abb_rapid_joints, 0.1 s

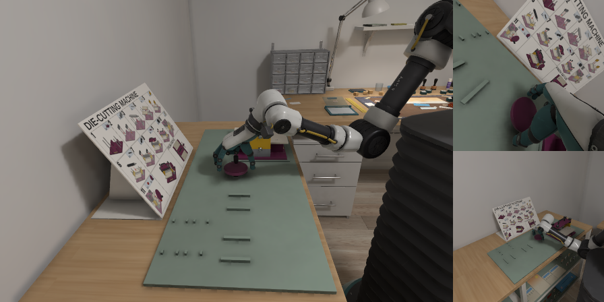R joints 24 4 93 -14 -81 15, 544 -314 43, -4 -13 -99, 94 -34 0, 88, tips 15 -5 124, 24 99 125, 6 98 125, -10 40 66, -22 39 59. Torso joints 347. Base. Camera 755 390 455, -23 -87 -44, -96 27 -4
MoveAbsJ [23.6,4.3,93.4,-13.9,-81.4,14.6], vmax, fine, tool0;
g_MoveTo 88.2;
Set_thumb [15.1,-4.7,124.3];
Set_index [23.6,98.7,125.3];
Set_middle [6.1,98.4,125.0];
Set_ring [-9.7,39.9,65.9];
Set_little [-21.6,39.1,59.0];
Set_torso [347.2];
Set_base [0.0,0.0,0.0];

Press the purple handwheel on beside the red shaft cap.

MoveAbsJ [23.2,4.4,93.1,-13.9,-80.8,14.7], vmax, fine, tool0;
g_MoveTo 88.0;
Set_thumb [15.1,-4.4,123.9];
Set_index [23.6,98.6,125.3];
Set_middle [6.1,98.2,125.0];
Set_ring [-9.7,39.9,66.0];
Set_little [-21.5,39.1,58.7];
